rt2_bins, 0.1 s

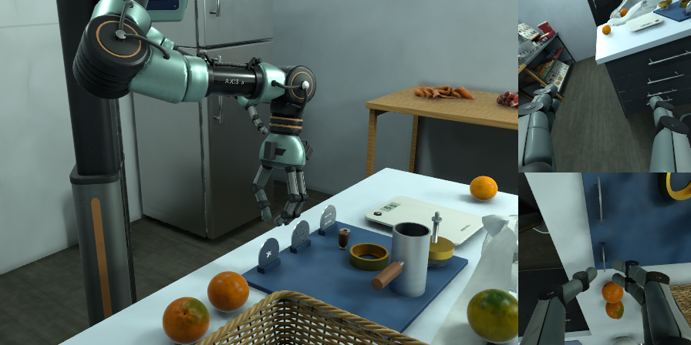R 252 -431 110, -15 -21 -97, 68 -74 5, 20, tips 0 -19 146, 12 18 147, -12 18 147. L 392 301 114, 68 -59 -44, -73 -58 -36, 126, tips 0 75 145, 12 -74 147, -12 -74 147. Base. Camera 91 -1343 510, 14 94 -33, 99 -15 -1

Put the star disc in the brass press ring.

0 128 128 128 128 128 128 214 128 128 128 128 128 128 128 128 128 128 128 128 128 128 128 0 128 128 128 128 128 128 128 128 128 128 128 128
